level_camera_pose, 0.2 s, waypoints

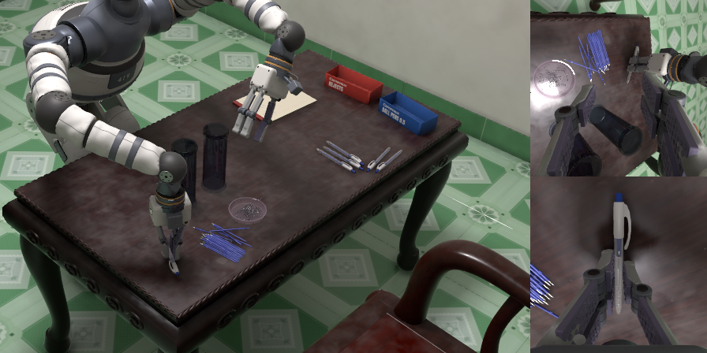R -127 1255 1385, 0 100 0, -94 0 -34, 8. L 43 1021 1539, -32 80 -50, -64 -57 -51, 50. Camera 1278, 4 60 80, 100 -7 0
R468814596500600500406500466008 L511755635468580450436443449050

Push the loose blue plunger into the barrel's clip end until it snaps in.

R468815596500600500406500466000 L511755635468580450436442449050
